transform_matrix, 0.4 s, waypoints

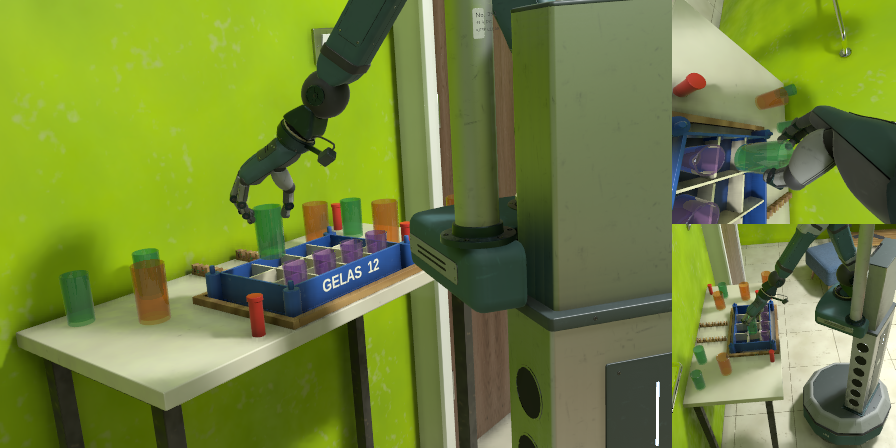R 367 374 166, 42 -7 -91, 15 99 0, 43, tips 15 18 125, 22 75 126, 4 76 125. Base. Camera -848 504 411, 96 -19 -22, -22 -97 -8
matrix: -0.895 0.155 0.419 0.367 0.139 0.988 -0.068 0.374 -0.424 -0.002 -0.906 0.166; gripper: 0.043; thumb: 0.015 0.018 0.125; index: 0.022 0.075 0.126; middle: 0.004 0.076 0.125
base: 0.000 0.000 0.000

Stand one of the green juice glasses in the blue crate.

matrix: -0.900 0.169 0.403 0.366 0.154 0.986 -0.071 0.377 -0.409 -0.002 -0.913 0.124; gripper: 0.028; thumb: 0.016 0.031 0.123; index: 0.021 0.066 0.124; middle: 0.004 0.071 0.124
